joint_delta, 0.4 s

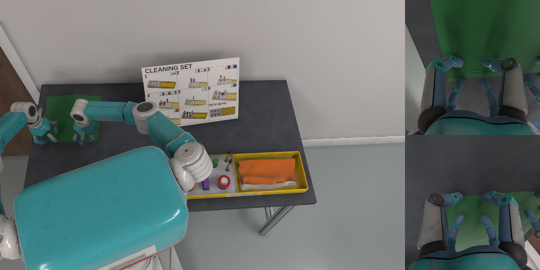R joints 66 6 -74 49 69 -65 30, 512 13 816, 8 13 -99, 90 42 13, 49, tips 0 -32 122, 29 0 122, 0 30 122, -30 0 122. L joints 70 21 -87 40 -80 63 -35, 563 153 815, -4 -15 -99, 44 -89 12, 50, tips 0 33 122, 31 0 122, 0 -30 122, -31 0 122. Torso joints 522. Base. Camera -320 -69 2167, 41 -26 -87, -41 -91 8

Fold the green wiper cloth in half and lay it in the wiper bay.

R498504500500499503496499t500501501i500500501m500499501r501500501 L499492503480504503486492t500497501i499500501m500501501r502500501 B500500500
